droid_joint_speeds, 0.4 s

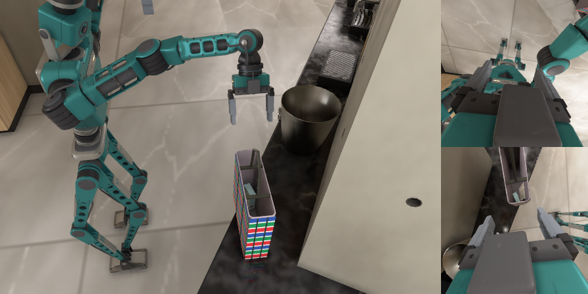R joints 112 -19 95 43 -126 -94 61, 587 -336 1197, 0 -45 -90, -100 0 0, 94. L joints 159 -4 -117 50 -18 115 -126, 325 -18 1404, 0 0 -100, 0 -100 0, 94. Torso joints 222. Camera 408 -1029 1830, 9 68 -73, 99 -13 0

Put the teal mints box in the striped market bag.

done
